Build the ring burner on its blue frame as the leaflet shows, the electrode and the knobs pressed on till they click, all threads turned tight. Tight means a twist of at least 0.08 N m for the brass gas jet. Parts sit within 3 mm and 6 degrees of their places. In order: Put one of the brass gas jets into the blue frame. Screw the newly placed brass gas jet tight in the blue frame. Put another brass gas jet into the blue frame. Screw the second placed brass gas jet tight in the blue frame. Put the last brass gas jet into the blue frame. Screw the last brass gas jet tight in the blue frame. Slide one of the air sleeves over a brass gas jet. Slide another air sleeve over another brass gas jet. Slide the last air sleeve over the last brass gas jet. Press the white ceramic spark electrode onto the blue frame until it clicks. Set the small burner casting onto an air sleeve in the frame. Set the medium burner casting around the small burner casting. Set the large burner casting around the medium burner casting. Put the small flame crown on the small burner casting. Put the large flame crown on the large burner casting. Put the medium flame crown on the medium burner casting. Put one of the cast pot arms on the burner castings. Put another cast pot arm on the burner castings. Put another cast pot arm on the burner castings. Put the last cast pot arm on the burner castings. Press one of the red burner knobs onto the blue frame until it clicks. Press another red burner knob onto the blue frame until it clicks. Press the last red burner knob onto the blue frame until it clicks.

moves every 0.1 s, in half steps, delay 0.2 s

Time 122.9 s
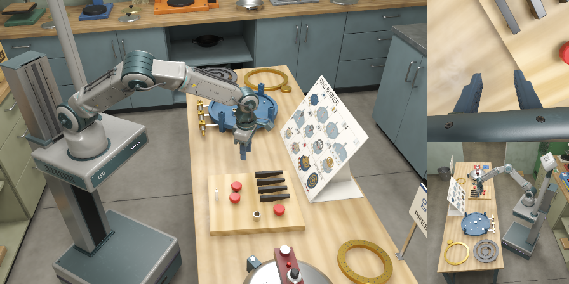C537 R520707501501600500458500409041e441613486

R510508364e496546444
R510508364e499550452
R509506370e504554459
R508506381
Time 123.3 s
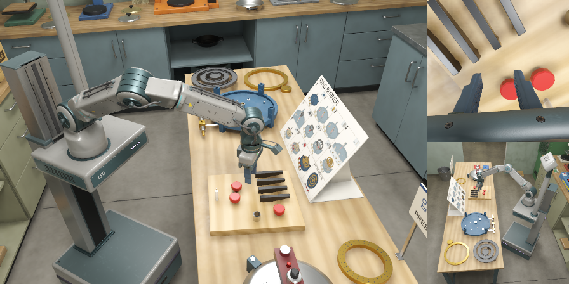C537 R522708472501600500458500409041e439621474

R508506401
R505506427
R502502462
hold
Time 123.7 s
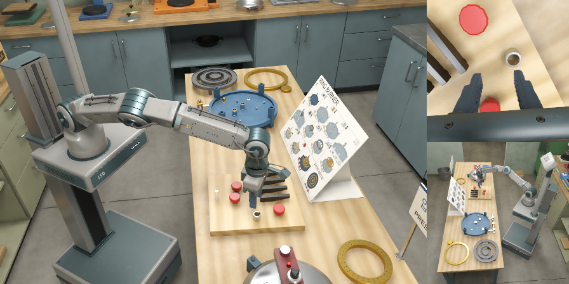C537 R524710446501600500458500409041e441632467

hold
hold
hold
hold
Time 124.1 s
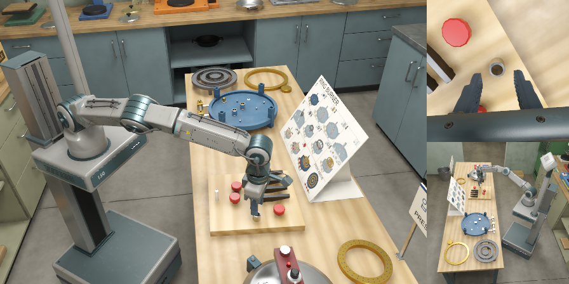C537 R524710439501600499458500409041e441636466

hold
R500500502
hold
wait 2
R500512500
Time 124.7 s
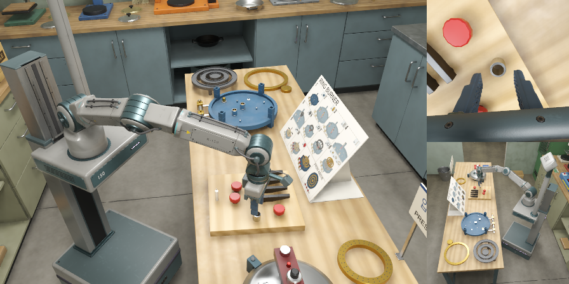C537 R524710439501600499458500409041e441635466

R500524500
R500538500
R500542500
R500538500
R500526500
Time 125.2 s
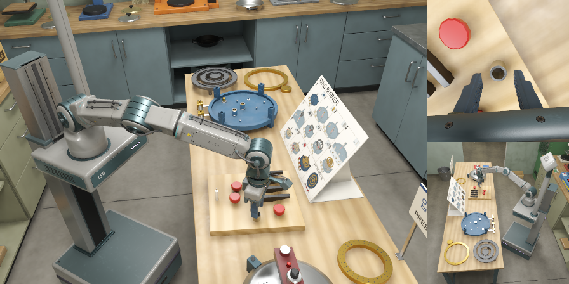C537 R524714439501600499458500409041e442637466

R500516500
R500510500
hold
hold
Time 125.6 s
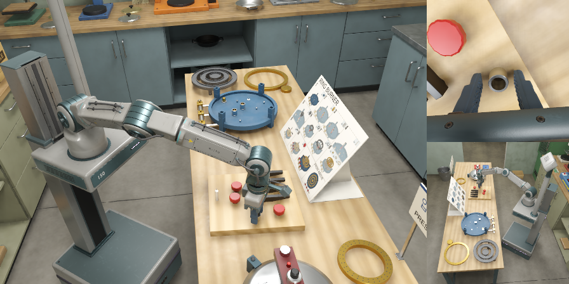C537 R524721439501600499458500409041e443640465

R500498500500500500460
hold
hold
hold
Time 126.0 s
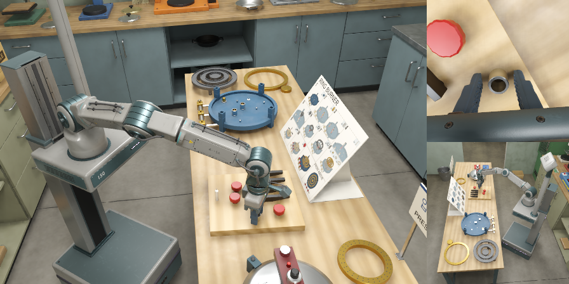C537 R524721439501600499458500409035e443640465

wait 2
R498474504
R497450512
R494442539
R491454571
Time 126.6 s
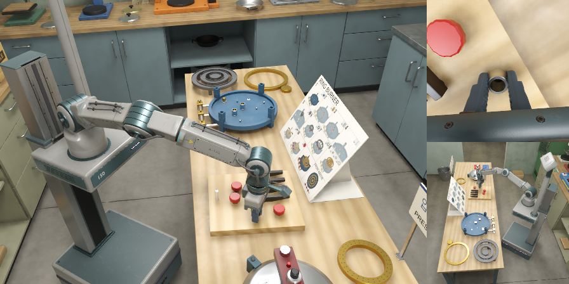C537 R524721439501600499458500409023e443639466

R488468604e482432522
R484478624
R483484634
R484486636
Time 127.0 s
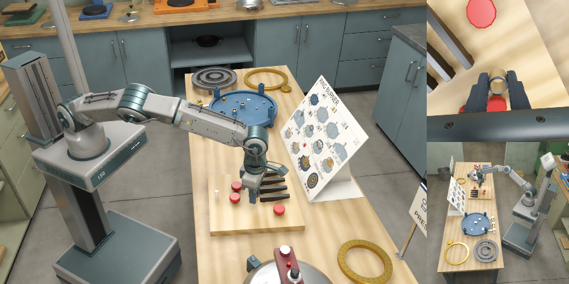C537 R523710453501600499458499409023e439627469

R482486637
R482486637
R482484637e501466550
R484486636
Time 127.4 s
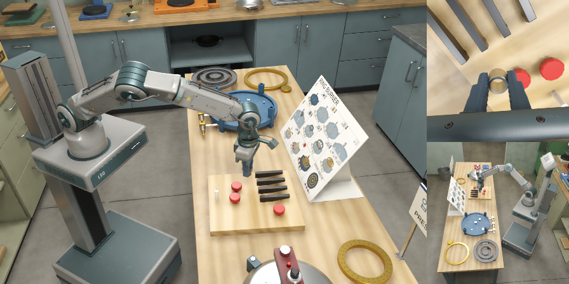C537 R520707481501600499458499409023e438614479

R484486636
R484486636
R482484637
R482484637
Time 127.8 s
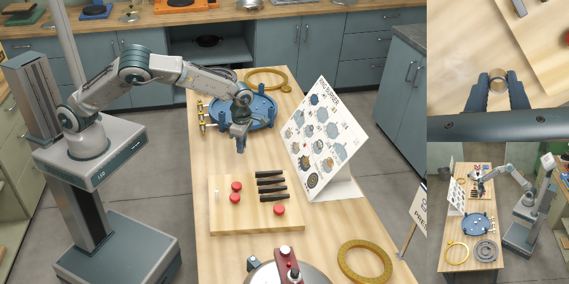C537 R516704510501600499458500409023e439608491

R484484636e512494561
R484486636
R483488634
R483486630
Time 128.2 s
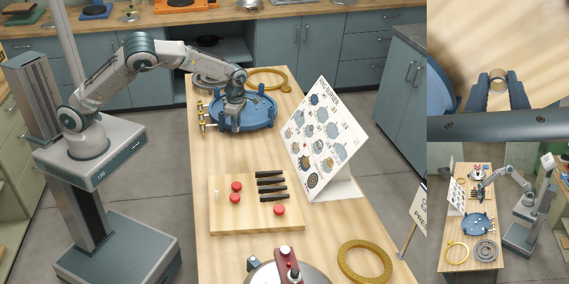C537 R513701539501600499458500409023e441605505

R485488614
R487490592
R492496563
R495500547
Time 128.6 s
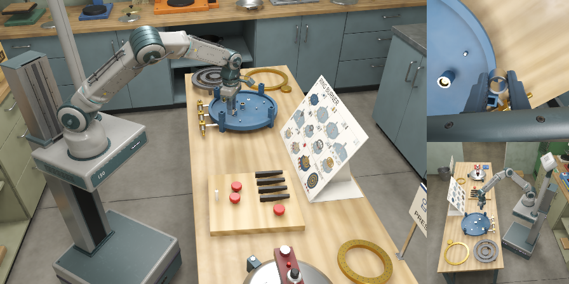C537 R510698566501600499458500409023e443605519

R494506557e511518529
R489514586
R485522614
R485524628
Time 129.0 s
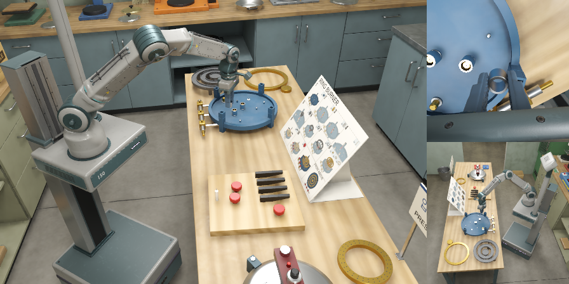C537 R509698576501600500458500409023e445608526

R483524628
R484522620
R488518598
R491514571
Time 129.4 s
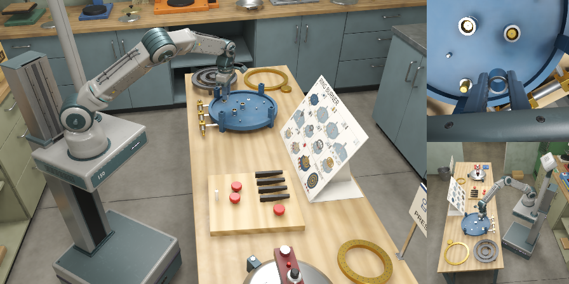C537 R506703604501600500458500409023e448616543

R494506537
hold
hold
hold
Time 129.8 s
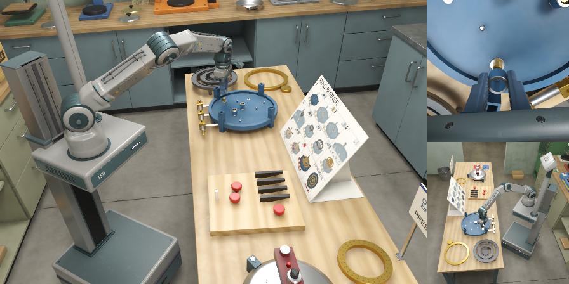C537 R503706620501600500458500409023e448624555

R500500500
hold
R500506498
R500516498
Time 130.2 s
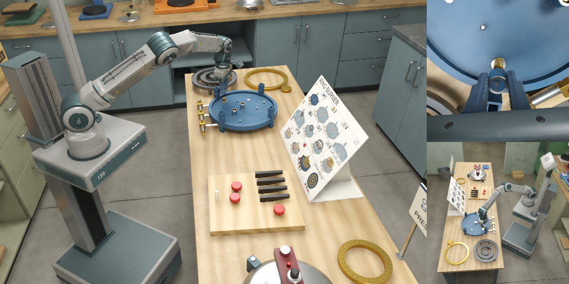C537 R504706620501600500458500409023e448623555

R500524498e510512497
R500526500
R500524500
R498524500
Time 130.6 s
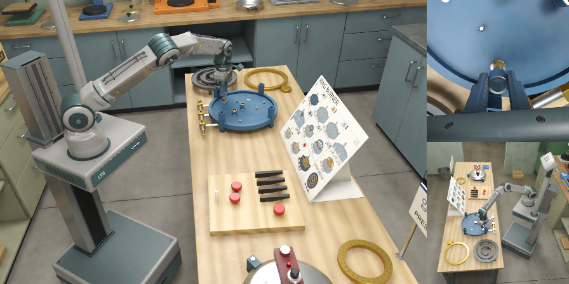C537 R504710619501600500458500409023e449625555

R500522500
R500522500
R500518500
hold
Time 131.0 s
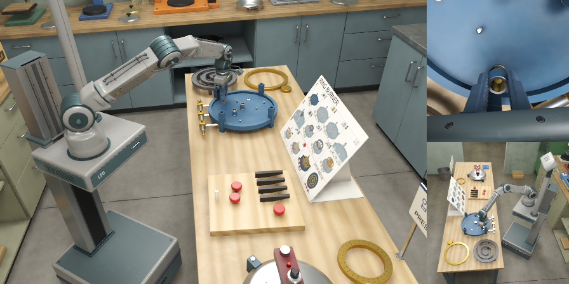C537 R504715619501600500458500409023e450627555

hold
hold
hold
R500500500500500500514
hold
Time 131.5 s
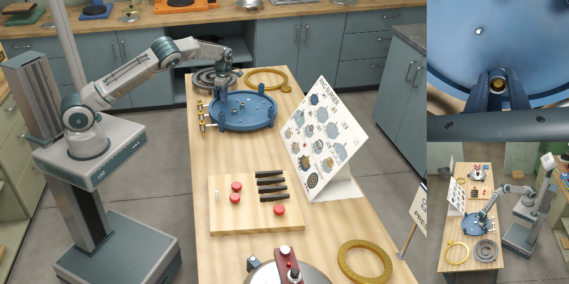C537 R504717619501600500458500409023e450628556

hold
hold
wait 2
R500472498
R500444496
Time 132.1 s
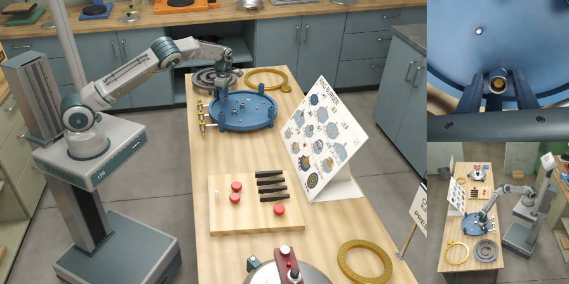C537 R504717620501600500458500409037e450628556

R496426478
R489428455
R484446419e483430427
R477468390500502500500e481428407
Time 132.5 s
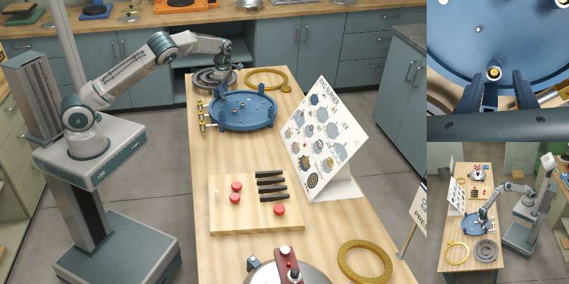C537 R503706617501600500458501409037e449623554

R473480368
R472482362
R472482360500502502500
R472484360
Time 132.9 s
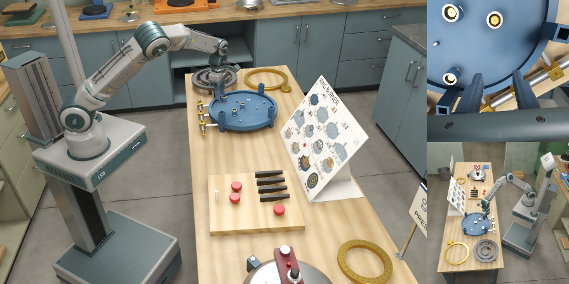C537 R498699593502600500457501410037e444608536

R472482362498502500500e447448417
R470482362498502500500
R472482360
R472484360500502502500
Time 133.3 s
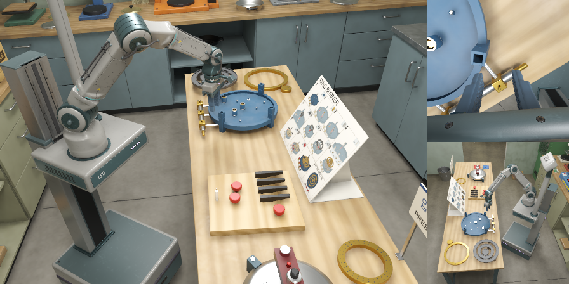C537 R492695564502600500456501410037e433595518

R472484362
R472482362500502500500
R472482362498502500500e439476452
R472482362498502500500e443482454
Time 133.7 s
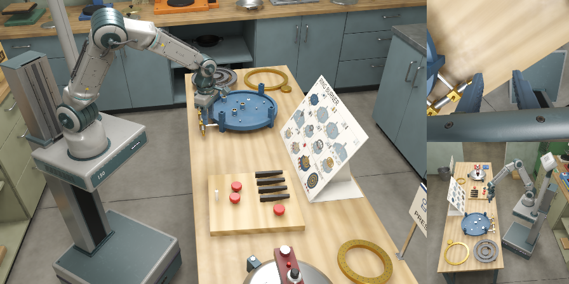C537 R486692539501600500455501411037e420586505

R472484362
R472484362500502500500
R472484362500504502500
R472482362
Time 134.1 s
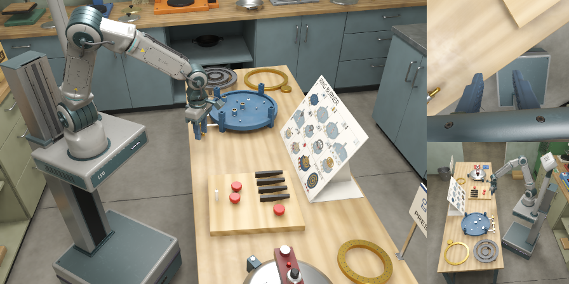C537 R480688506502600500454500411037e407582495

R472482366
R473484374498502500500e468504465
R480488398
R486492425
